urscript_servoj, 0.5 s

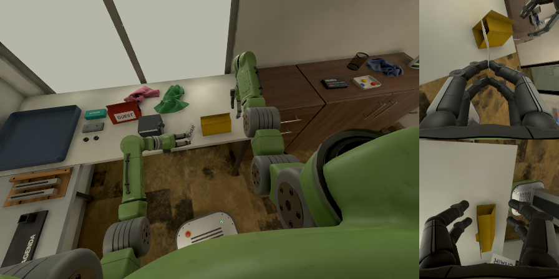R joints 15 34 44 21 127 137 -61, 594 -342 127, -17 2 -99, -98 11 17, 70, tips 18 -43 147, 18 43 146, -18 43 147, -18 -43 146. L joints -5 -24 66 53 80 -92 101, 512 -35 105, 21 -80 -56, -39 -60 70, 0, tips 18 5 146, 18 -6 147, -18 -4 146, -18 6 146. Torso joints 725. Base. Head -18 58. Camera 100 -22 757, 50 -16 -85, -30 -95 0
servoj([0.2642, 0.5870, 0.7616, 0.3643, 2.2089, 2.3969, -1.0689]) # right
rq_move(114) # right
set_thumb([0.018, -0.043, 0.147]) # right
set_index([0.018, 0.043, 0.146]) # right
set_middle([-0.018, 0.043, 0.147]) # right
set_ring([-0.018, -0.043, 0.146]) # right
servoj([-0.0827, -0.4152, 1.1480, 0.9299, 1.4050, -1.6084, 1.7599]) # left
rq_move(255) # left
set_thumb([0.018, 0.005, 0.146]) # left
set_index([0.018, -0.006, 0.147]) # left
set_middle([-0.018, -0.004, 0.146]) # left
set_ring([-0.018, 0.006, 0.146]) # left
set_torso([0.725])
set_base([0.000, 0.000, 0.0000])
set_head([-0.3079, 1.0179])

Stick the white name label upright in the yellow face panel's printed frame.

servoj([0.2646, 0.5863, 0.7624, 0.3644, 2.2090, 2.3975, -1.0696]) # right
rq_move(113) # right
set_index([0.018, 0.043, 0.147]) # right
set_ring([-0.018, -0.043, 0.147]) # right
servoj([-0.3307, -0.2613, 1.1191, 0.8531, 1.1465, -1.6059, 1.7507]) # left
set_thumb([0.018, -0.008, 0.140]) # left
set_index([0.018, 0.014, 0.136]) # left
set_middle([-0.018, 0.014, 0.136]) # left
set_ring([-0.018, -0.012, 0.137]) # left
